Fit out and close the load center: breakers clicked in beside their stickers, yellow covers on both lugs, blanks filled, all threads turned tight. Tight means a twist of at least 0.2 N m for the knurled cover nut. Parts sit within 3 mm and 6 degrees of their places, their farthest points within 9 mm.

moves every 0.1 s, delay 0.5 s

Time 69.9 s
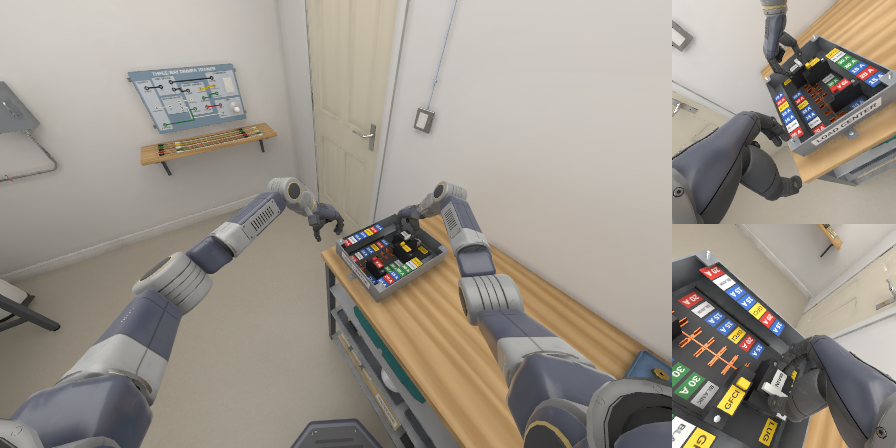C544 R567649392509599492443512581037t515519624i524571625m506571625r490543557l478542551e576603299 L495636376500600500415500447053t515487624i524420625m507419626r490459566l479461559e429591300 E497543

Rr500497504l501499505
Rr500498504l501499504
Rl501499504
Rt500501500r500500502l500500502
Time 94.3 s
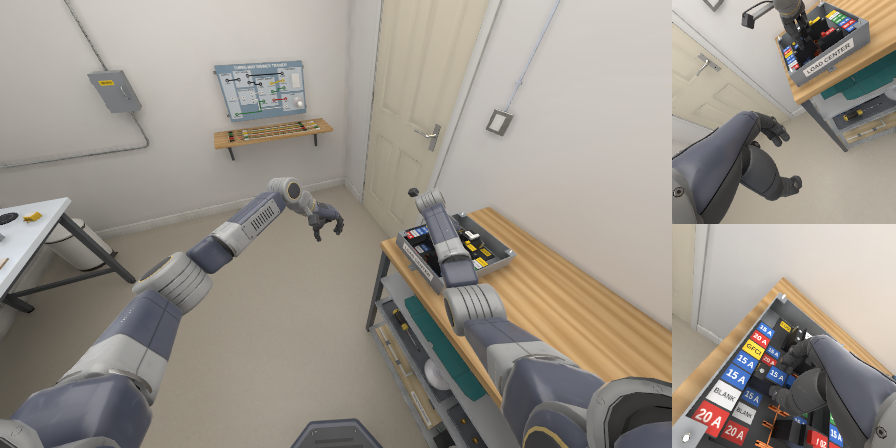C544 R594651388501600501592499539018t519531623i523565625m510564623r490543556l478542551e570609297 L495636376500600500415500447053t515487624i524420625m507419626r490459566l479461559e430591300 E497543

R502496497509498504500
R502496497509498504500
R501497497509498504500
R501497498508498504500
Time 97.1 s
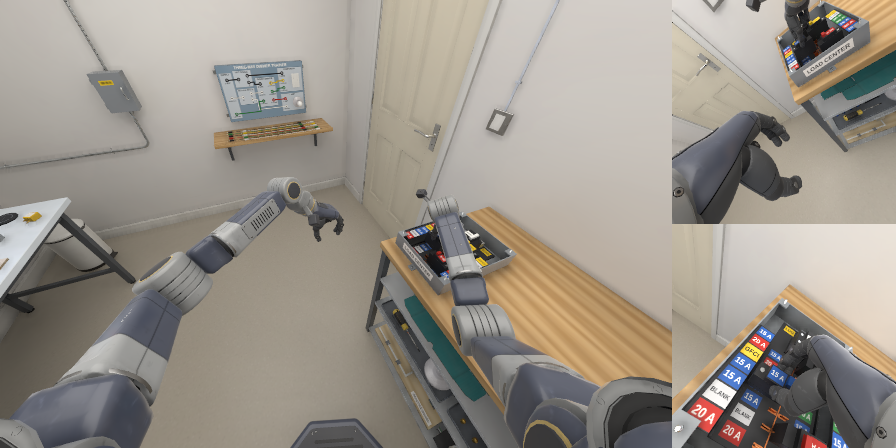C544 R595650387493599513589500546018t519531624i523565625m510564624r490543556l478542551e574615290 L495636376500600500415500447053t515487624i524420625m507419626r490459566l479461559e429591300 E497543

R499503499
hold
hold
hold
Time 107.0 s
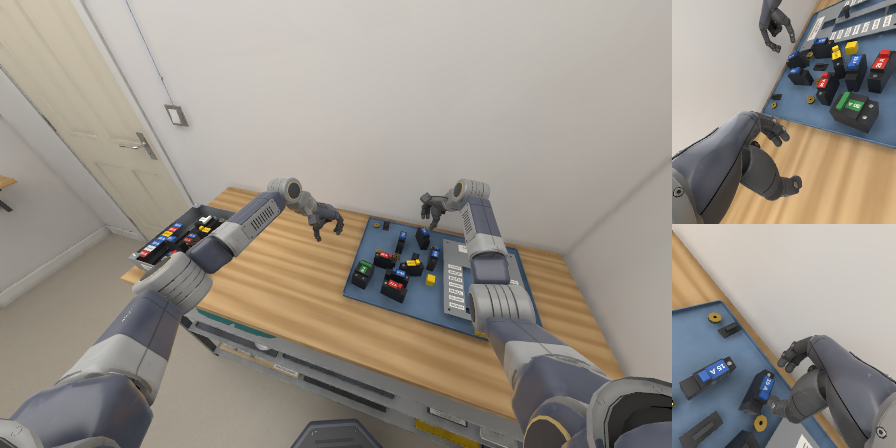C544 R587643397500600500496500600050t515515624i524579625m507579625r490540566l479539560e580607295 L495635376500600500415500447053t515487624i524420625m507419626r490459566l479461559e429591300 E497543

hold
hold
Rt500505500i500496500m500496500
Rt500506500i500495500
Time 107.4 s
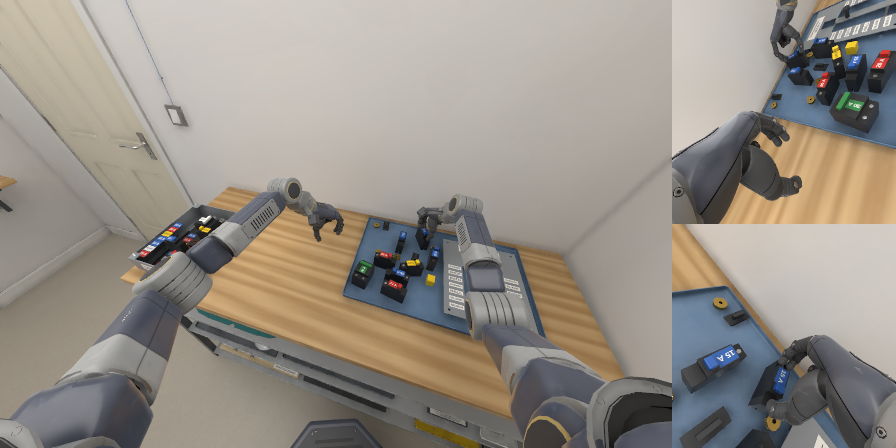C544 R587653397500600500496500600052t515513624i524580625m507580625r490540566l479539560e579609294 L495635376500600500415500447053t515487624i524420625m507419626r490459566l479461559e429591300 E497543

Rm500495500
Rt500505500i500495500m500496500
Ri499500500m500500501
Rt500504500i500501500m500501500
hold
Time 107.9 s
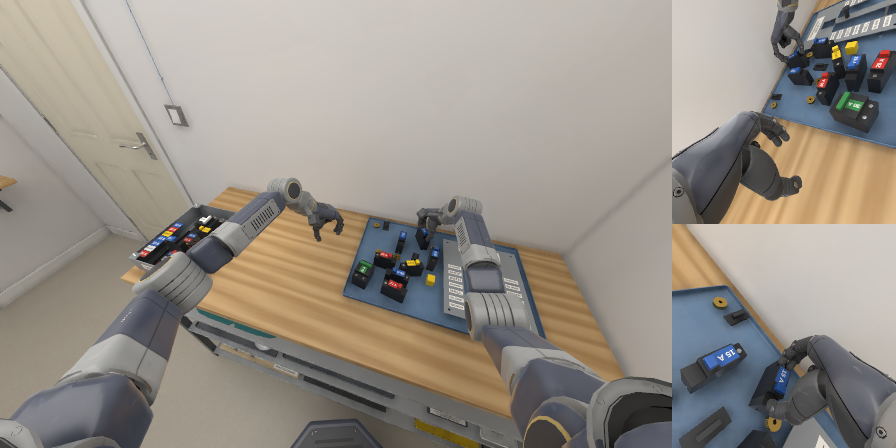C544 R587653397500600501496499600048t515515624i524578625m506578625r490540566l479539560e579609294 L495636376500600500415500447053t515487624i524420625m507419626r490459566l479461559e429591300 E497543

R499500498t500504500
R499493499t500507499i500496499m500496499l500500499
R499484499t502526494i499486498m499486497r500500498l500500498
R500469499t504541484i498477495m499478493r500500497l501500497
R499457498t505545480i497476494m499476492
R494452498500498500500t505547478i497475493m499475491r500500497l501501497
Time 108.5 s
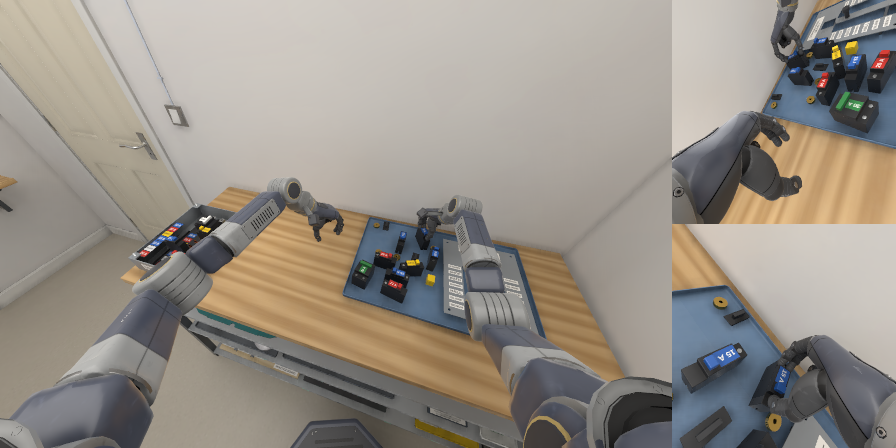C544 R587653397500600500496500600043t515519624i524578625m506578625r490540566l479539560e579609294 L495635376500600500415500447053t515487624i524420625m507419626r490459566l479461559e429591300 E497543

R486455498500495500500i497474493r500500497
R471469499500491500500t505545479i498475493m500476491l500500497
R458484500500488500500t504540483i499478495m500479493r500500497l500500498
R450494499500485500500t503533488i499482496m500482494l500500498
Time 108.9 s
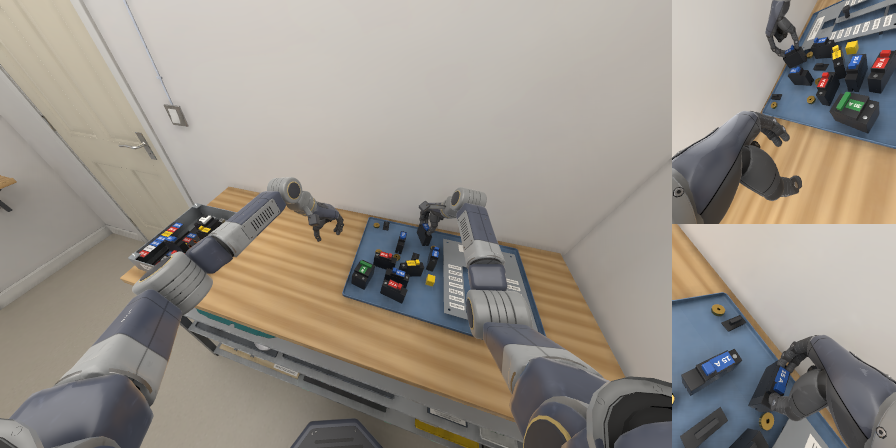C544 R587642396500600500496500600037t515522624i524575625m506575625r490540563l479539557e580607295 L495635376500600500415500447053t515487624i524420625m507419626r490459566l479461559e429591300 E497543

R449498499500485500500t502526492i499486497m500486496r500501497l500501498
R450500499500485500500t501518495i499490498m500489497l500501498
R450500498500485500500t500514497i499492499m500492498r500501498l500501498
R451500498500485500500t500513497i499493499m500493498r500501498e486493508
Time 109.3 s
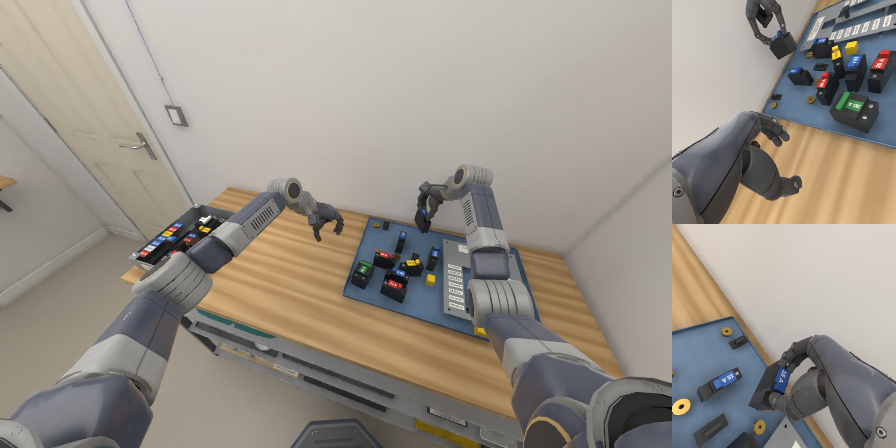C544 R575628397500600500484500599037t515523624i524575625m506575625r490540560l479539554e578603298 L495635376500600500415500447053t515487624i524420625m507419626r490459566l479461559e429591300 E497543

R454501499500486500500t501519496i499491499m500490498l500501499
R465500499500489501500t503530491i498485497m499485496r499502500l500501500
R476499498500492501500t505543482i498478494m499478492
R488499498t505545480i498476493m499477491r499501500
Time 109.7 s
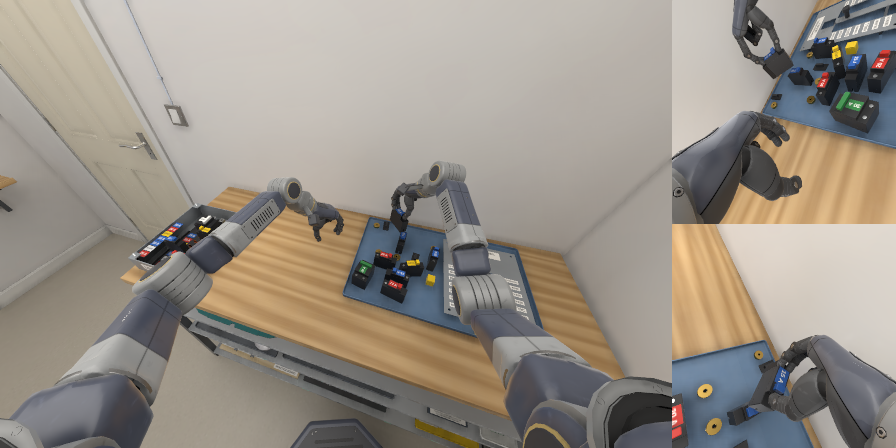C544 R554628397500600500461500592039t515521624i524575625m506575625r490541557l479540552e571603301 L495635376500600500415500447053t515487624i524420625m507419626r490459566l479461559e429591300 E497543

hold
Rt504542483i497478494m499478492
Rt504536486i497481495m499481493l500500499
Rt503529491i498485497m499484495r500501499
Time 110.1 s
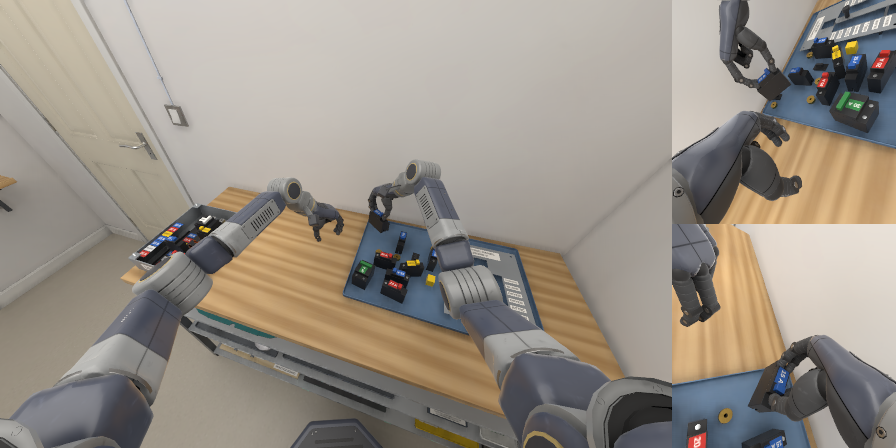C544 R538629396500600500446500584038t515522624i524575625m506575625r490543557l478542551e567601303 L495636376500600500415500447053t515487624i524420625m507419626r490459566l479461559e430591300 E497543

Rt502521495i499489498m500488497
Rt501516497i499492499m500491498
R501498499t501512497i499494499m500493498
Rt501511498i500495500m500494499
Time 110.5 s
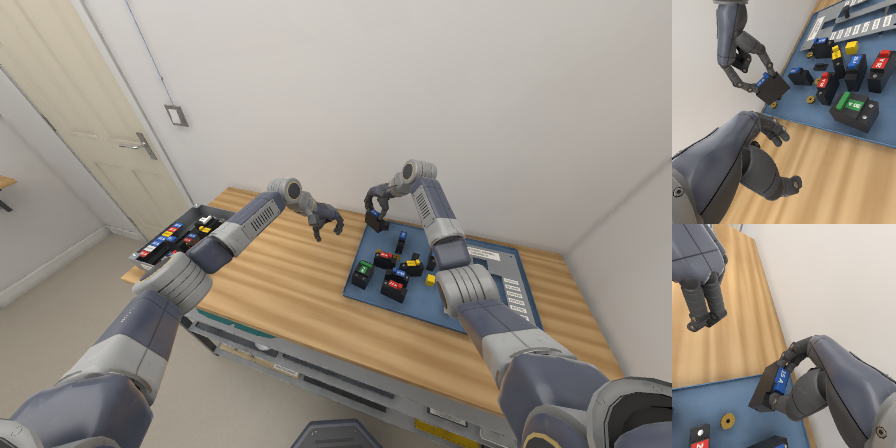C544 R537629396500600500446500584037t515522624i524575625m506575625r489543557l478542551e566601303 L495636376500600500415500447053t515487624i524420625m507419626r490459566l479461559e429591300 E497543

Rt501517497i500493499m500492498
Rt502527493i499487498m500487496r500499501l501500501
Rt504539485i498480495m499480493
Rt504538486 B501502503
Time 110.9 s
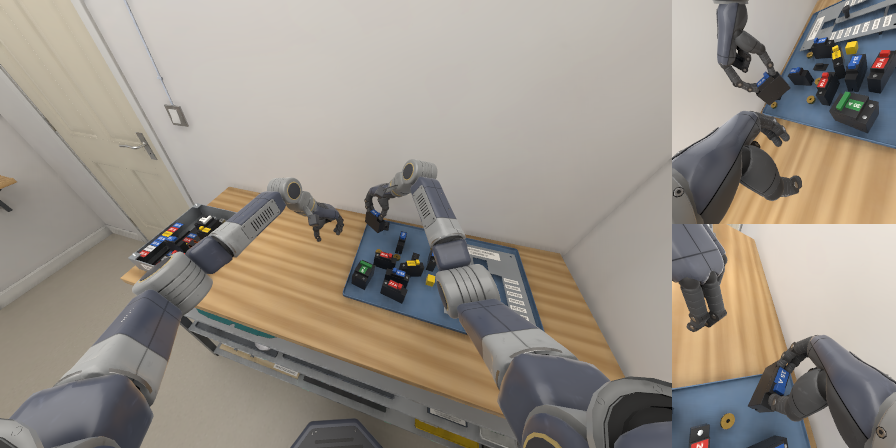C544 R537629396499600500446500584039t515521625i523575625m506575626r490544556l478542551e566601303 L495636376500600500415500447053t515487624i524420625m507419626r490459566l479461559e429591300 E497543

Rt504536487i498481495m499481493r500500499 B503507511
Rt503533489i498482496m499482494 B506514523
Rt503529491i498485496m499485495 B509521536
Rt502523494i499488498m500488497r500501499l500500499 B512528548
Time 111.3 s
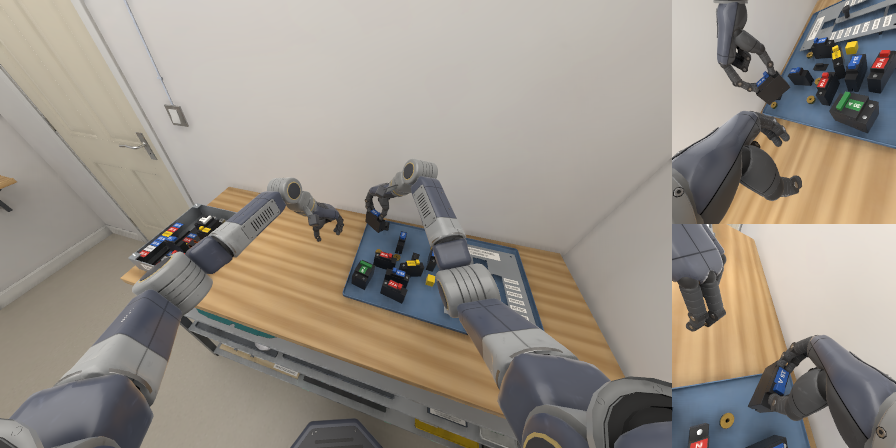C544 R537629397499600500446500584038t515521624i524574626m507575626r490543557l478542551e566601303 L495636376500600500415500447053t515487624i524420625m507419626r490459566l479461559e429591300 E497543

Rt501517496i499491498m500490497 B514534557
Rt501515497i499492499m500492498 B515539564
Rt501513497i499493499m500493498 B516542570
Rt501516497m500492498 B516544574
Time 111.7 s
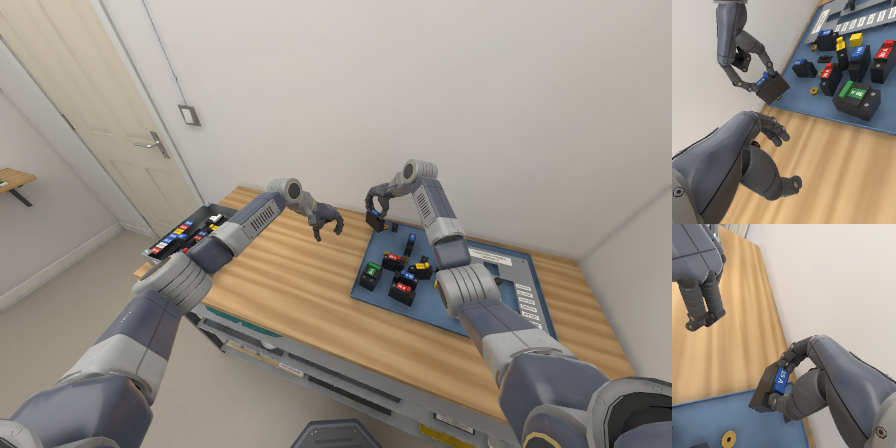C544 R536629397499600500446499584038t515522625i524574626m506575625r490543556l478542551e564601304 L494636376499600500415499447053t515487624i524420625m507419626r490459566l479461559e427591300 E497543

Rt502523494i499489498m500488497r500500501l500500501 B517546576
Rt503532490i498484497m499484495 B517546576
Rt503534489i498483496m499483494 B516544573
Rt503533489 B515541569
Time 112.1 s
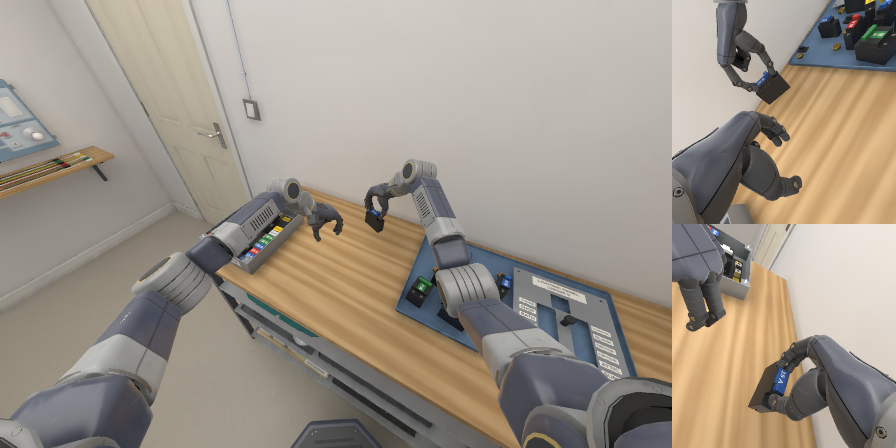C544 R537629396499600500446500584039t515521625i524575626m506575626r490543556l478542550e566601303 L495636376500600500415500447053t515487624i524420625m507419626r490459566l479461559e429591299 E497543

Rt503531490i499484496m499484495r500500499 B514537562
Rt503530491i499485497m500485495 B513531554
Rt503528492i499486497m500486496 B510525543
Rt502526493i499488497m500487496 B508519532
